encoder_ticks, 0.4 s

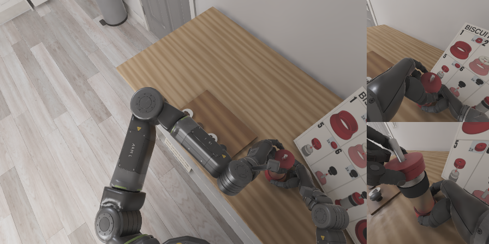R joints 72 14 -63 74 -91 47 -151, 555 126 882, -38 67 -64, 86 51 1, 58, tips 16 9 124, 24 80 126, 7 85 125, -10 43 56, -22 41 51. L joints 121 42 -106 124 49 -84 156, 546 131 1010, 57 -43 -70, -60 -80 0, 36, tips 16 -12 124, 15 -83 125, 6 -45 62, -10 -43 56, -22 -41 51. Torso joints 207. Base. Camera 224 -10 1804, 16 47 -87, 84 -52 -13
2864,2210,1331,2892,1017,2588,331,58,16,9,124,24,80,126,7,85,125,-10,43,56,-22,41,51,3429,2521,846,3458,2604,1097,3824,36,16,-12,124,15,-83,125,6,-45,62,-10,-43,56,-22,-41,51,207,0,0,2048

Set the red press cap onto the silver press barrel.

2868,2210,1331,2892,1017,2592,333,42,16,30,121,23,70,124,6,73,123,-10,43,55,-21,41,52,3450,2696,798,3395,2741,1558,3336,21,16,-34,121,17,-62,122,6,-45,62,-10,-43,56,-21,-41,52,205,0,0,2048
